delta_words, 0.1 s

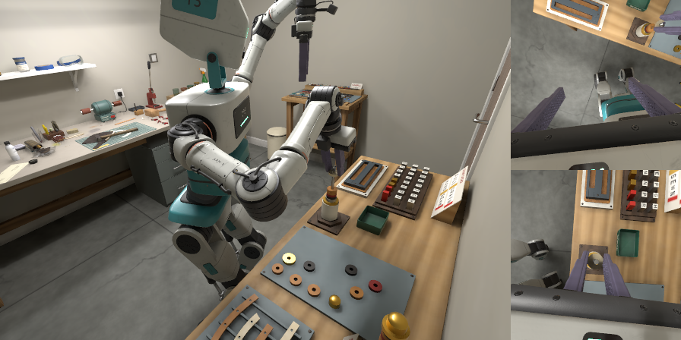R 226 406 706, 25 93 27, 73 0 -68, 29. L 165 164 980, 0 100 0, -22 0 -98, 128. Base. Camera 604, -3 49 87, 100 5 0

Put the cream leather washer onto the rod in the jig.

R right 1 down 33 near 1 close 28 L right 0 B500500500
